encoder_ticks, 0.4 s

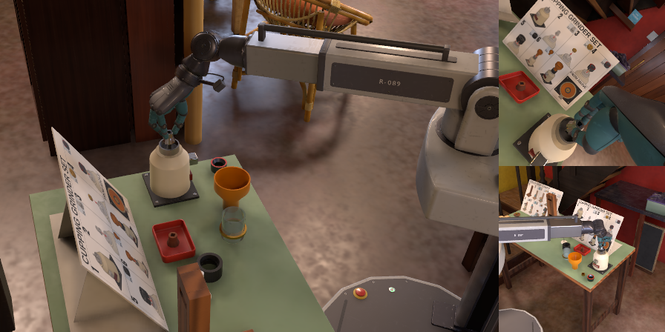R joints -1 86 148 30 -62 -56, 740 107 183, 1 0 -100, 66 75 0, 13, tips 15 33 121, 24 60 122, 6 61 122, -8 29 64, -17 32 56. Torso joints 708. Camera 229 1256 1132, 19 -74 -64, -95 -30 6
2034,3025,148,2390,1343,1411,13,15,33,121,24,60,122,6,61,122,-8,29,64,-17,32,56,708

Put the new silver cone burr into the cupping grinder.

2034,3015,149,2393,1352,1405,0,17,53,113,22,50,119,6,51,118,-9,29,62,-17,32,57,708
